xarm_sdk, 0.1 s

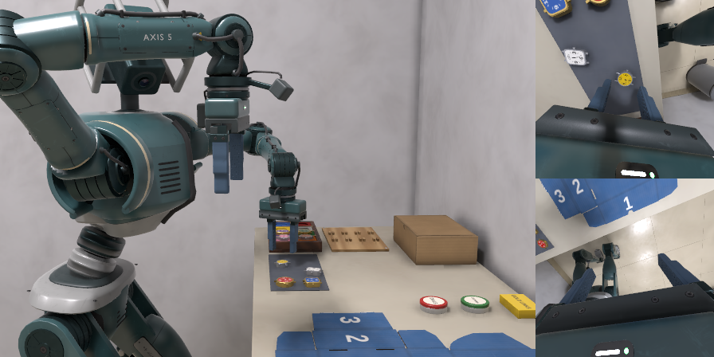R 306 -327 1113, 0 0 -100, 0 -100 0, 110. L 338 199 854, 0 0 -100, -94 35 0, 47. Base. Camera 463 -1136 1246, -12 98 -16, 99 12 -1
right.set_servo_cartesian([306.3, -326.8, 1113.3, 180.0, 0.0, 0.1])
right.set_gripper_position(850)
left.set_servo_cartesian([337.9, 199.0, 854.1, -179.9, 0.2, -110.4])
left.set_gripper_position(361)
base.move(0.0, 0.0, 0.0)

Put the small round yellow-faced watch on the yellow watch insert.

right.set_servo_cartesian([306.2, -326.4, 1113.6, 180.0, 0.0, 0.1])
left.set_servo_cartesian([337.3, 195.6, 848.2, -179.9, -0.1, -111.2])
